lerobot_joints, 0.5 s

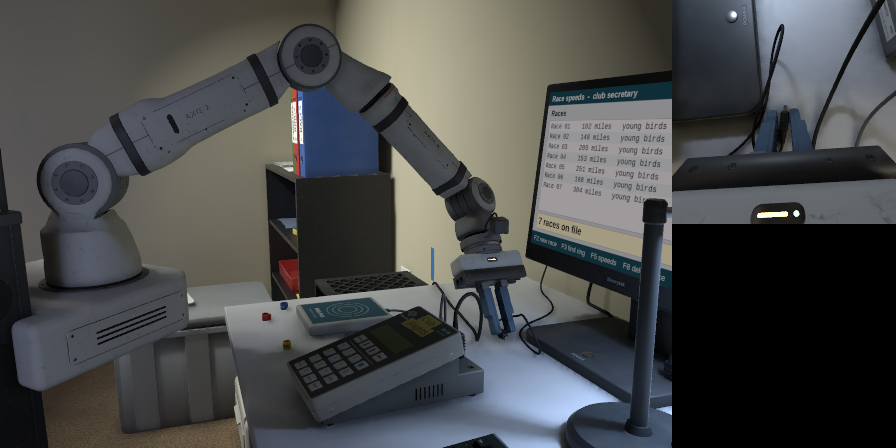R joints 51 58 79 -44 49 -63, 377 -578 19, -38 -37 -85, -69 72 0, 14. Torso joints 443. Camera -504 -784 351, 85 50 -18, 50 -87 -2
{"j1.pos": 51.0, "j2.pos": 58.0, "j3.pos": 79.1, "j4.pos": -44.1, "j5.pos": 49.4, "j6.pos": -63.2, "grip.pos": 13, "t1.pos": 443.0}

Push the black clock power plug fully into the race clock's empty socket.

{"j1.pos": 45.8, "j2.pos": 60.0, "j3.pos": 85.2, "j4.pos": -71.2, "j5.pos": 54.0, "j6.pos": -44.1, "grip.pos": 13, "t1.pos": 443.0}
